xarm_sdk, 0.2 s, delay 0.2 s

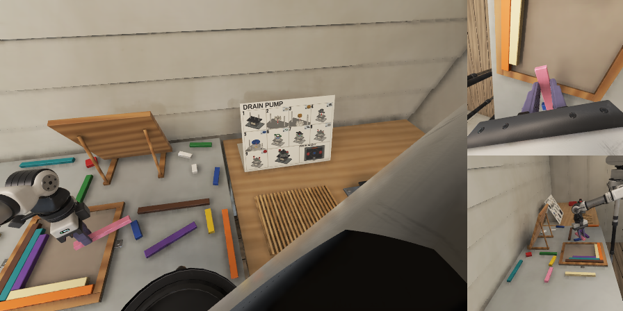R 648 204 89, -16 6 -99, 99 4 -16, 21. Base. Camera 236 -44 658, 57 -38 -73, -56 -83 0
arm.set_servo_cartesian([648.2, 204.3, 88.6, -171.0, -3.5, 91.8])
arm.set_gripper_position(160)
base.move(0.0, 0.0, 0.0)

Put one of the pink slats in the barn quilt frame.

arm.set_servo_cartesian([646.2, 302.5, 74.9, -167.6, -1.4, 75.1])
arm.set_gripper_position(90)
base.move(0.0, 0.1, 0.0)
